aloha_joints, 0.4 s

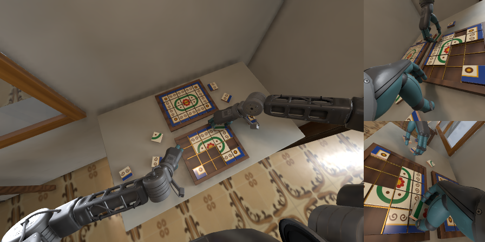R joints 87 76 -121 116 95 -33 -44, 401 -288 60, 2 -12 -99, 31 94 -10, 46, tips 15 16 124, 24 77 126, 6 77 125, -10 42 57. L joints 38 35 -88 129 7 -71 56, 310 -24 60, 5 -2 -100, -77 63 -6, 58, tips 15 -10 124, 24 -83 125, 6 -83 125, -10 -40 66. Torso joints 373. Base. Head -19 67. Camera 215 -19 733, 37 -13 -92, -33 -95 0
[0.670, 0.616, -1.530, 2.259, 0.115, -1.236, 0.983, 0.61, 0.015, -0.010, 0.124, 0.024, -0.083, 0.125, 0.006, -0.083, 0.125, -0.010, -0.040, 0.066, 1.523, 1.329, -2.108, 2.017, 1.660, -0.583, -0.771, 0.48, 0.015, 0.016, 0.124, 0.024, 0.077, 0.126, 0.006, 0.077, 0.125, -0.010, 0.042, 0.057, 0.373, 0.000, 0.000, 0.000, -0.333, 1.169]

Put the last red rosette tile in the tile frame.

[0.628, 0.764, -1.464, 2.316, 0.107, -1.276, 1.094, 0.61, 0.016, -0.010, 0.124, 0.024, -0.083, 0.125, 0.006, -0.083, 0.125, -0.010, -0.041, 0.065, 1.499, 1.330, -2.144, 2.233, 1.445, -0.644, -0.752, 0.33, 0.016, 0.023, 0.123, 0.024, 0.073, 0.125, 0.006, 0.073, 0.125, -0.010, 0.042, 0.058, 0.373, 0.000, 0.000, 0.000, -0.332, 1.169]
